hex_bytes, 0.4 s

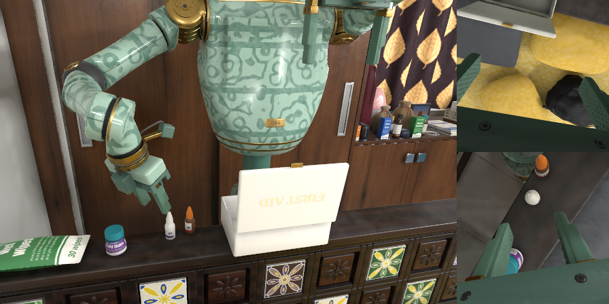R -145 318 532, 20 93 32, 85 0 -53, 48. L 188 22 515, 0 100 0, 97 0 22, 110. Camera 427, 1 36 93, 100 -2 0

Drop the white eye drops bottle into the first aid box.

8437FD9FB80080080090E800800800800800800000
